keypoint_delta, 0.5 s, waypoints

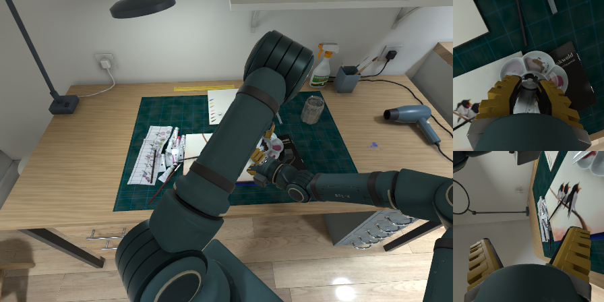R 61 598 437, -74 18 64, 23 97 -1, 87. L 138 676 615, 14 96 25, 89 -1 -46, 24. Camera 762, 0 79 61, 100 0 0

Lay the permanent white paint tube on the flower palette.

R500500500500505500499496501 L521513504497500503505500498
